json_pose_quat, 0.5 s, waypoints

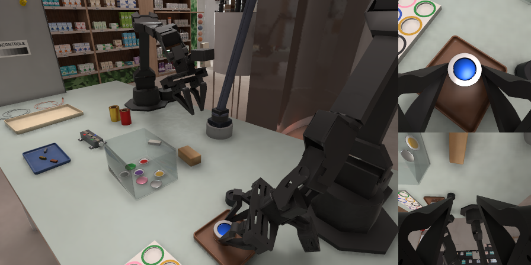R 182 93 176, -8 48 -87, -98 -17 0, 37. L 311 354 22, 34 -51 -79, -83 -56 0, 48. Camera 567 577 415, -56 -69 -45, -78 63 0
{"right": {"position": [0.182, 0.093, 0.176], "rotation": [0.161, -0.741, 0.622, 0.192], "gripper": 0.037}, "left": {"position": [0.311, 0.354, 0.022], "rotation": [0.153, 0.836, -0.445, 0.283], "gripper": 0.048}}

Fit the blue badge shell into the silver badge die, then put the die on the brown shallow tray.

{"right": {"position": [0.182, 0.093, 0.175]}, "left": {"position": [0.309, 0.355, 0.017], "rotation": [0.149, 0.840, -0.444, 0.275], "gripper": 0.063}}
